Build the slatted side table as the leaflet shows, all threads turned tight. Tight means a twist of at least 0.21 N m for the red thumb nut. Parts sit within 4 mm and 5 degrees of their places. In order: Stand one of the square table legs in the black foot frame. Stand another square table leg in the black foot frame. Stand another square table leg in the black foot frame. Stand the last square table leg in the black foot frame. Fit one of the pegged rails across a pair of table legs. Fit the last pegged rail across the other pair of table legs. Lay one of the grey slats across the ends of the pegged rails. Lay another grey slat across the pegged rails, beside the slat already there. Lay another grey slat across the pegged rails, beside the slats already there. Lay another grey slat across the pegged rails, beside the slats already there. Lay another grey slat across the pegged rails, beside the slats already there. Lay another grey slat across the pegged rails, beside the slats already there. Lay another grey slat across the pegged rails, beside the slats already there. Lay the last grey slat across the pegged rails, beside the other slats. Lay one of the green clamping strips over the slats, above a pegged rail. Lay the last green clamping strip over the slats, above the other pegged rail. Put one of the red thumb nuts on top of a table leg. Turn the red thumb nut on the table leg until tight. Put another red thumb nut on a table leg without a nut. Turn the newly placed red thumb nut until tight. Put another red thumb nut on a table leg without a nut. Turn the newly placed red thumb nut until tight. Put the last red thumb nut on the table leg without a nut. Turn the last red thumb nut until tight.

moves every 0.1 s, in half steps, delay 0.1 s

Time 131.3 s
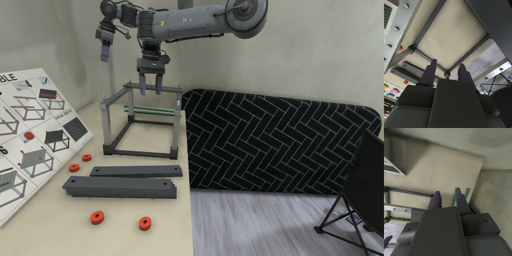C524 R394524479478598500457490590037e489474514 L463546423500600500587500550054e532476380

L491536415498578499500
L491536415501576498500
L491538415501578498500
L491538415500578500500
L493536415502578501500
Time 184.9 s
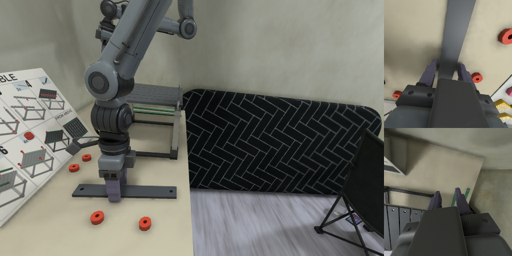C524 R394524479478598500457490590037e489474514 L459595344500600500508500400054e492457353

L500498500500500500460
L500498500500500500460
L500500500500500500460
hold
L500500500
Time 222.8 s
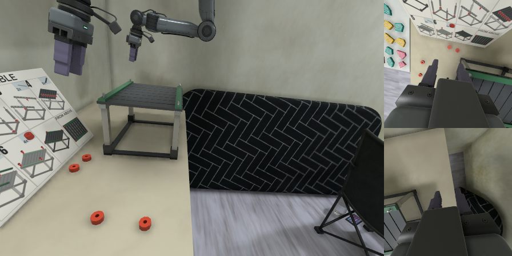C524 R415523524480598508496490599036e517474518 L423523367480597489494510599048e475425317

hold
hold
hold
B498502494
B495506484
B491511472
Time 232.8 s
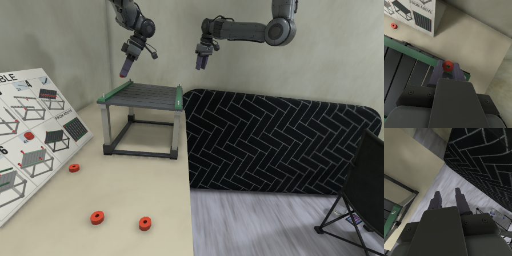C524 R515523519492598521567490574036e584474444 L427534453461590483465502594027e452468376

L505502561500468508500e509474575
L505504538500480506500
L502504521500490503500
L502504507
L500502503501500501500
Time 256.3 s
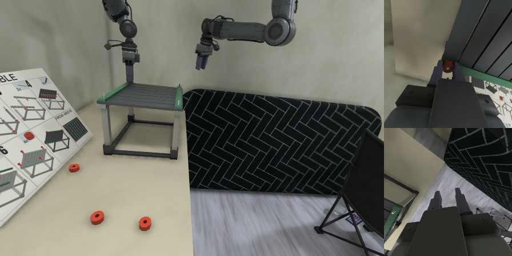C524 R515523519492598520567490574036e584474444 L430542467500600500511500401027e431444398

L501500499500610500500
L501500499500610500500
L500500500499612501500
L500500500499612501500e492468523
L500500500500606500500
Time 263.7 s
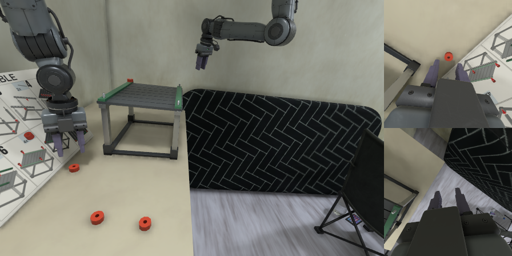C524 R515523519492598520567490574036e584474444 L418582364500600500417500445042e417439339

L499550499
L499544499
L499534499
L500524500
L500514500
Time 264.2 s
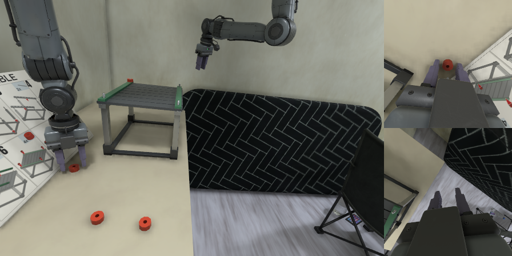C524 R515523519492598520567490574036e584474444 L418593363500600500417500445042e425450346

L500510500
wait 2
L500500500500500500479
hold
L500500500
hold
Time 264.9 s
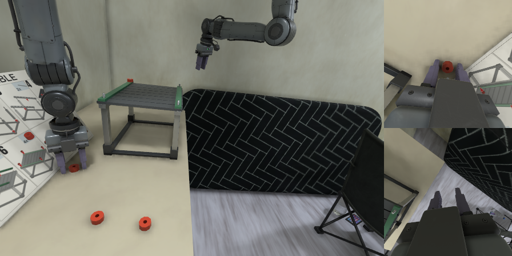C524 R515523519492598520567490574036e584474444 L418595363500600500417500445042e427452348

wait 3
L500500500500500500492
hold
hold
L500494500
L500486500
L499472499500498500500
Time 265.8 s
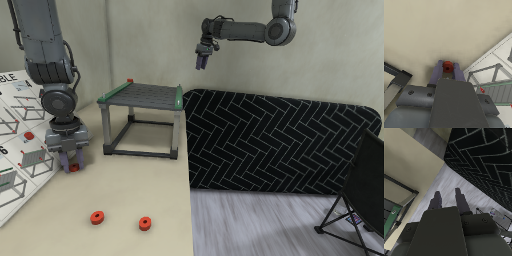C524 R515523519492598520567490574036e584474444 L418594363500600500417500445027e426452347

L500460500
L502442504500496500500e464450471
L503426508500494500500e460438464
L504412510500492500500e462430456
L509404511501490499500
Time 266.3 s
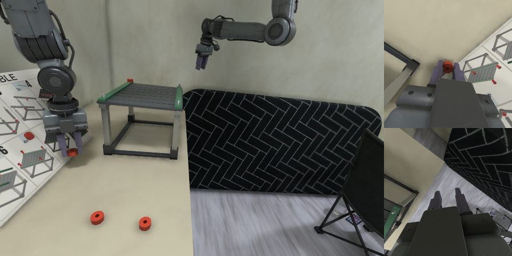C524 R515523519492598520567490574036e584474444 L418579364500600500419500442027e418440340

L512398517501488499500
L513398521499484499500
L516400527499478499500
L520404531500474500500
L526412539500468500500
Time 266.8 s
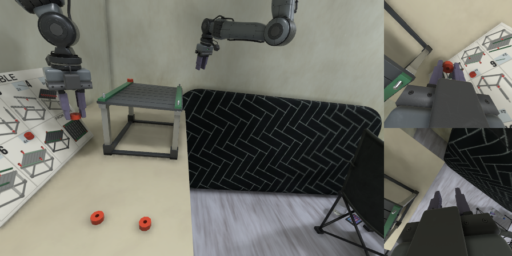C524 R515523519492598520567490574036e584474444 L422551370500600500429500429027e412422326

L532426550499460499500
L540446566499448499500e486500529
L545464577500438500500e485518550
L553482584500432500500e487534565
L557494588500428500500
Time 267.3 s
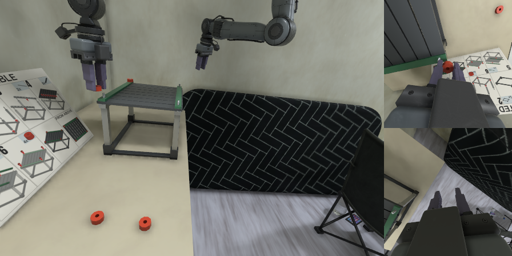C524 R515523519492598520567490574036e584474444 L433535387500600500469500405027e410419329

L557498591500424500500
L557500591500424500500
L556502589500424500500
L557500591500424500500
L557500591500426500500
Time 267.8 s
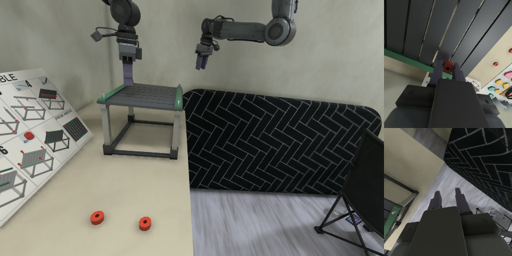C524 R515523519492598520567490574036e584474444 L448535411500600500539500408027e411433352

L558500589500426500500e533542593
L557500591500424500500
L557500591500424500500e542526595
L558500589500424500500e539510601
L556498589501424501500e539496604
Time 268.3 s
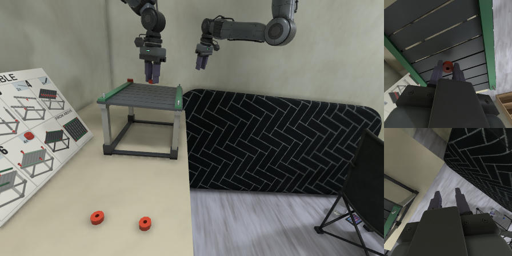C524 R515523519492598520567490574036e584474444 L464535436500600500590500456027e421444377

L556500589500426500500e545492601
L557500591501426499500e557502588
L556500589500426500500e568512574
L554500582500428500500e575514564
L545500571501438501500
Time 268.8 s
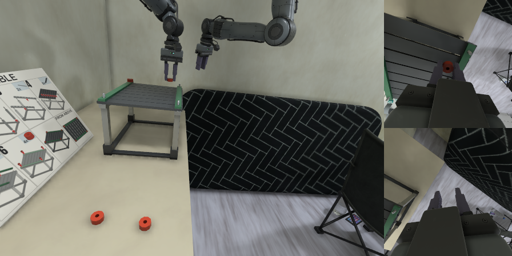C524 R515523519492598520567490574036e584474444 L480535461500600500597500525027e436445403

L537504557501452501500
L522504538500470500500
L512502520501484499500
L504502507503492500500
hold
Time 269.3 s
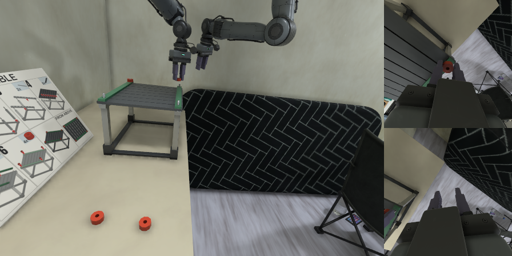C524 R515523519492598520567490574036e584474444 L487535473500600500583500555027e449446413

hold
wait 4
L501500499
L504502496
L506504494
L505504491
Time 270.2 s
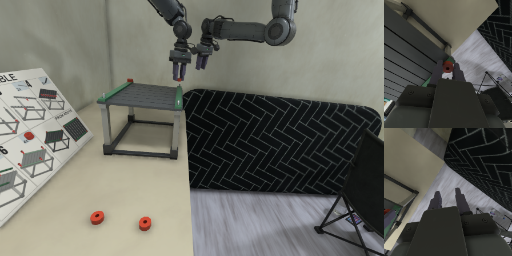C524 R515523519492598520567490574036e584474444 L488536472500600501583500555027e449447412

L505504491
L505504491
L506504494
L504508496
L503510497
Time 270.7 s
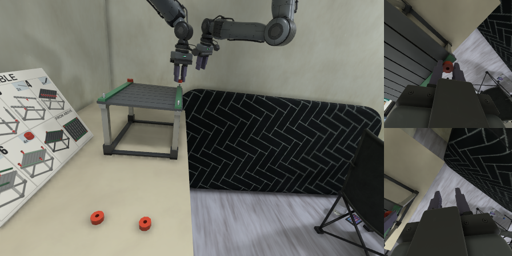C524 R515523519492598520567490574036e584474444 L489537470499600501583500555027e449448411

L501510499
L500510500
L500510500
L500510500
L500510500
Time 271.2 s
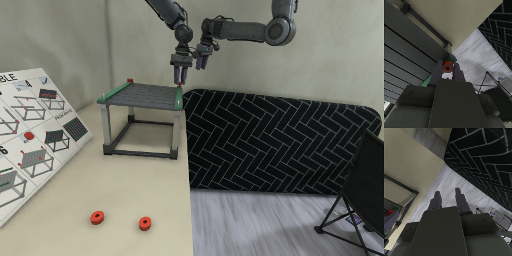C524 R515523519492598520567490574036e584474444 L489540470499600501583500555027e450449411

L501508501
hold
hold
L500502500500500500500
hold
L500502500500510500500
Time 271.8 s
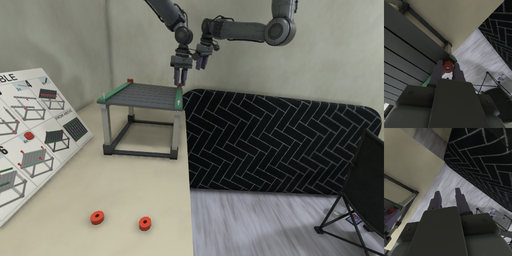C524 R515523519492598520567490574036e584474444 L489541470499600500583500555027e451449411

L500502500500528500500
L499502501500556500500
L500502500500586500500e488472521
L500502500500604500500
L500502500500610500500
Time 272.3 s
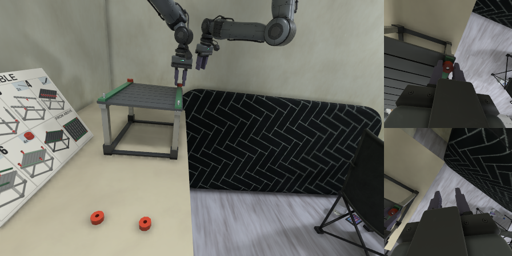C524 R515523519492598520567490574036e584474444 L490541470500600500600500507027e449445414

L500502500500612500500
L500502500500614500500e495462528
L500502500501614501500
L500502500501612501500
L500502500501612501500
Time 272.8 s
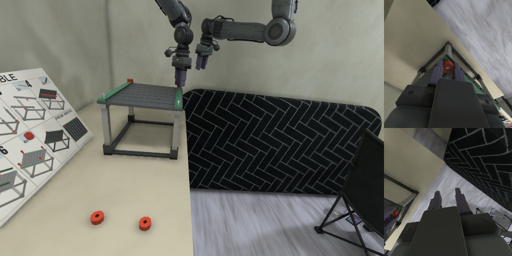C524 R515523519492598520567490574036e584474444 L490541470500600500554500416027e448436421

L500502500501612501500e503474517
L500502500500614500500e503490506
L500502500500614500500e501502499
L500502500503612500500e499502499
L500502500501612499500e500500500
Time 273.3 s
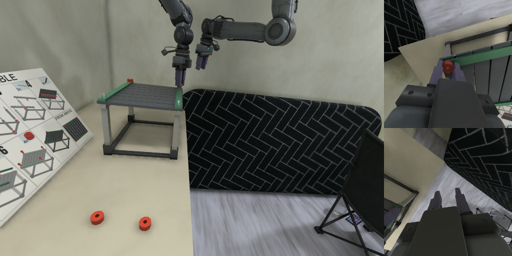C524 R515523519492598520567490574036e584474444 L490541470501600500451500413027e448431424

L500502500500614500500e501500501
L500502500501612501500e501500501
L500502500501612499500e500504497
L500502500500614500500e501504499
L500502500500614500500e501500501
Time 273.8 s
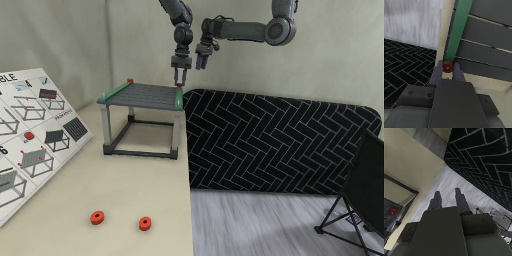C524 R515523519492598520567490574036e584474444 L489541470501600499400501501027e448431424

L500502500500612500500e501498501
L500502500500612500500e503502500
L500502500500610500500e501502499
L500502500500594500500e500500500
L500502500500568500500e501502499
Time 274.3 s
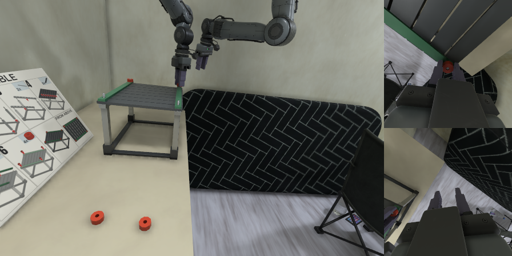C524 R515523519492598520567490574036e584474444 L489541470500600499451500587027e449430425

L500502500500540500512
L500502500500516500500
L500502500500504500500
hold
hold
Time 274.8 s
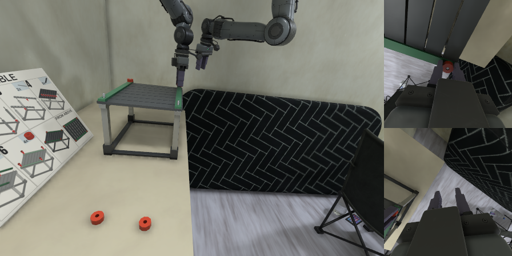C524 R515523519492598520567490574036e584474444 L489541470500600499476501597028e449430425

hold
L501500501500490500500
L500500500500470500500
L500500500500444500500
L501500499500416500500
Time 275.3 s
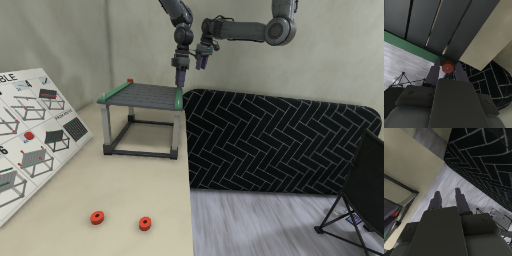C524 R515523519492598520567490574036e584474444 L489542470500600499460501592039e449431424

L503500500500396500500
L500500500500390500500
L500500500500388500500
L500500500500388500500
L500500500500388500500
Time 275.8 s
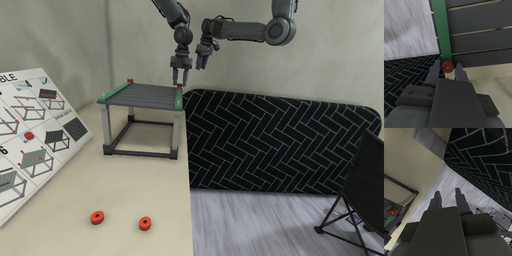C524 R515523519492598520567490574036e584474444 L490542470501600499401501516039e448440418

L500500500499388501500
L500500500499388501500
L501500501500388500500
L500500500500388500500
L500500500500388500500
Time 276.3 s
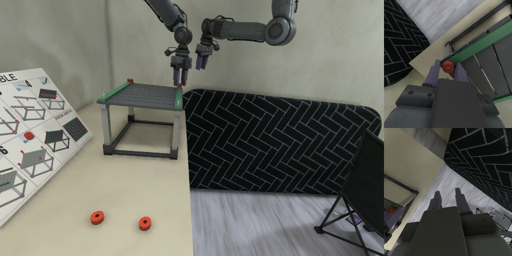C524 R515523519492598520567490574036e584474444 L490541470501600500439501421039e451449411

L501500501501386501500
L500500500499386501500
L500500500500388500500
L500500503500388500500e531534471
L500500500500388500500
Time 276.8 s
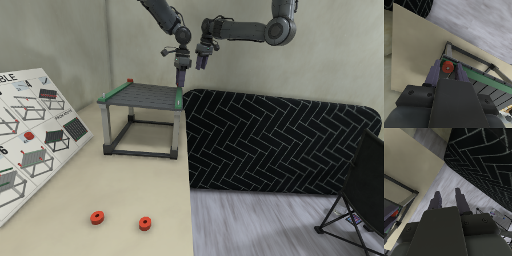C524 R515523519492598520567490574036e584474444 L490541470501600501541500409039e457457404

L500500500500388500500
L500500500500388500500
L500500500499388501500
L500500500499390501500
L500500500500392500500
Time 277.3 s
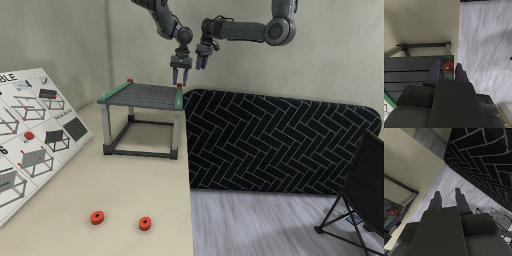C524 R515523519492598520567490574036e584474444 L489541470500600500600500493039e467466396

L501500499501406501500
L500500500501432501500
L499500501500460500500
hold
L500500500500498500483
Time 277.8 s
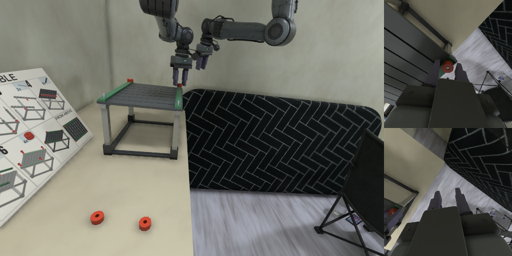C524 R515523519492598520567490574036e584474444 L489541470500600500583500556039e476470389

hold
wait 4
L500500500500500500492
hold
hold
L500500500500520500500
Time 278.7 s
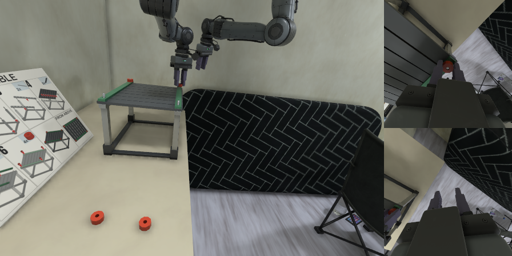C524 R515523519492598520567490574036e584474444 L489541470500600500583500556027e476470389

L500500500500544500500
L500500500500572500500
L501500501500596500500e460478533
L501500501500608500500
L499500501500612500500
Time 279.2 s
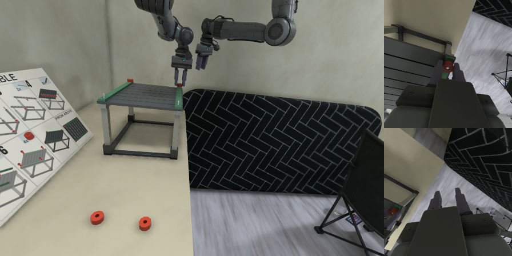C524 R515523519492598520567490574036e584474444 L490541470500600500600500507027e470467393

L500500500500612500500
L500500500500612500500
L500500500500612500500
L500500500500610500500
L500500500500610500500
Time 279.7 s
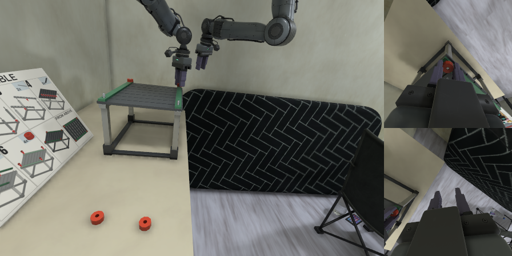C524 R515523519492598520567490574036e584474444 L490541470500600500553500415027e459459402

L499500501500612500500
L499500501500614500500
L500500500500614500500
L500500500501612499500
L500500500501612499500
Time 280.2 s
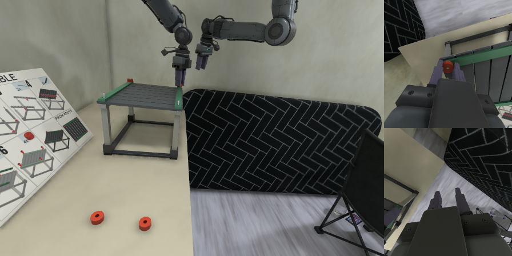C524 R515523519492598520567490574036e584474444 L490542470500600500451500413027e452451409

L500500500500612500500
L501500501500612500500
L500500500500612500500
L500500500501612499500
L500500500500612500500
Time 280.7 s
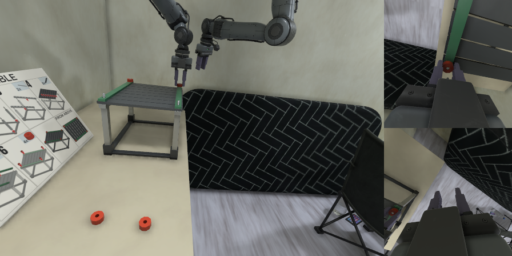C524 R515523519492598520567490574036e584474444 L490542470500600499400500501027e449442416

L500500500500612500500
L500500500500612500500
L500500500500604500500
L500500500500582500500
L500500500500554500512
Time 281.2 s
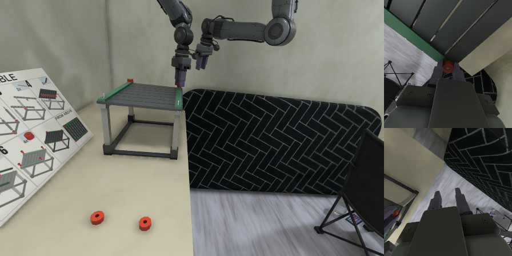C524 R515523519492598520567490574036e584474444 L489542470500600499451500587027e448432423

L500500500500528500500
hold
hold
hold
hold
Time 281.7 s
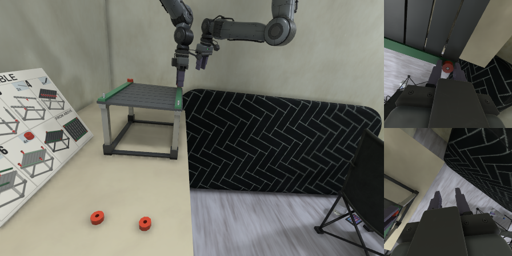C524 R515523519492598520567490574036e584474444 L489542470500600500476500597038e449430425

L500500500500496500500
L500500500500480500500
L500500500500460500500
L500500500500430500500
L500500500500404500500
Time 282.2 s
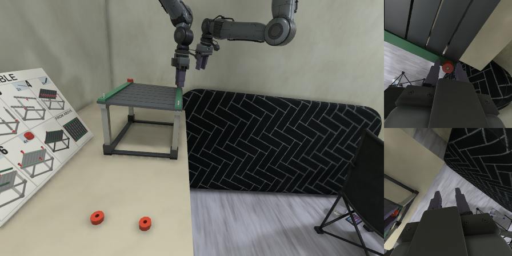C524 R515523519492598520567490574036e584474444 L489542470500600500461500592039e449431424

L500500500500392500500
L500500500500388500500
L500500500500388500500
L500500500500388500500
L500502500500388500500
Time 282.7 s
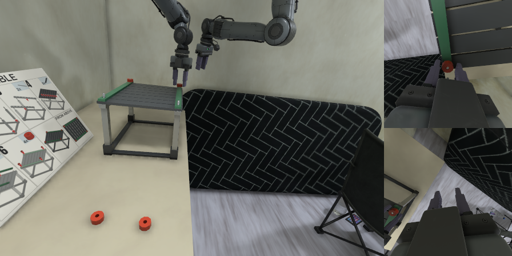C524 R515523519492598520567490574036e584474444 L489541470501600500401501516039e448441417

L500502500499388501500
L501500501499388501500
L500500500501388501500
L500500500501386501500
L500500500500388500500
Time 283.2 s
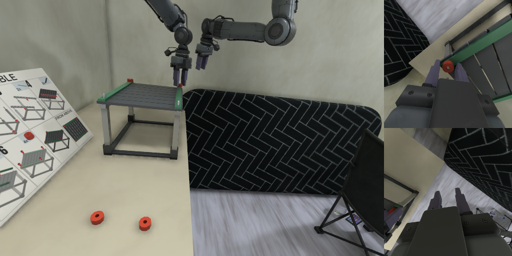C524 R515523519492598520567490574036e584474444 L490542470500600500439500421039e451450410

L501500501500388500500
L500500500500388500500
L501500499500388500500e531534471
L500500500500388500500
L500500500500388500500
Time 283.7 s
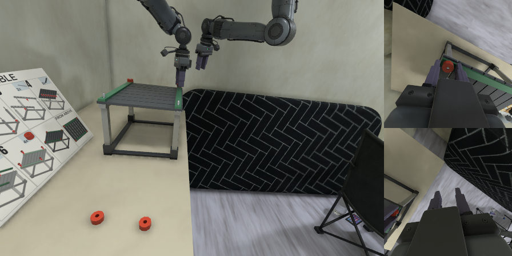C524 R515523519492598520567490574036e584474444 L489541470500600500541500409039e458458403

L501500501500388500500
L501502501500388500500
L500500500500388500500
L499500499499390501500
L500500500500396503500
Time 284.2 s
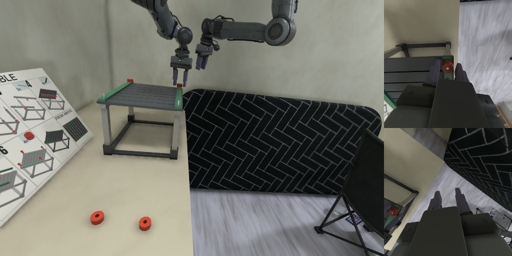C524 R515523519492598520567490574036e584474444 L489541470501600500600499493039e468466395

L501500501501420501500
L500500500500448500500
L499500499500474500500
L501500501501492501483
L500500500
